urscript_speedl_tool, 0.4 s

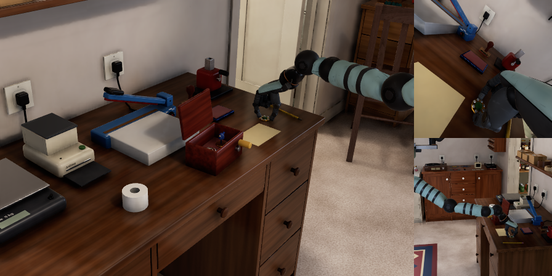R 216 708 1477, -1 100 1, -80 -1 60, 17, tips 15 23 124, 22 67 125, 5 43 74, -11 41 66, -27 38 60. Base. Camera 1486, 1 48 88, 100 -3 0

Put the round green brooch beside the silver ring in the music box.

speedl(in_tool([0.000, 0.002, 0.000, 0.00, 0.00, 0.00]), a=5)
rq_move(218)
set_thumb([-0.001, 0.009, 0.000])
set_index([-0.001, -0.005, 0.000])
set_middle([0.000, 0.000, 0.000])
set_ring([0.000, 0.000, 0.000])
set_little([0.000, 0.000, 0.000])
set_base([0.000, 0.000, 0.000])
